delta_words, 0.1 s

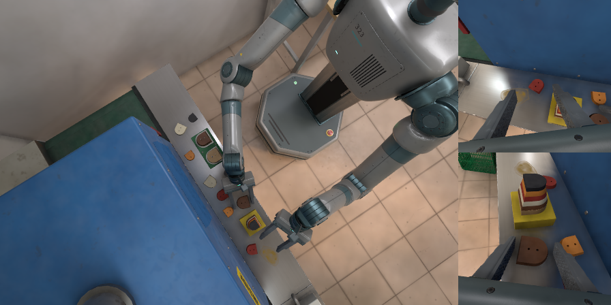R 73 1125 -117, 19 72 -67, -96 0 -27, 72. L 169 982 -249, -41 73 -55, -80 0 60, 68. Base. Camera 1143, 1 100 10, 100 -1 0

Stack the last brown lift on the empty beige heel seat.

R right 0 tipaway 0 close 40 L right 0 tipaway 0 B500500500
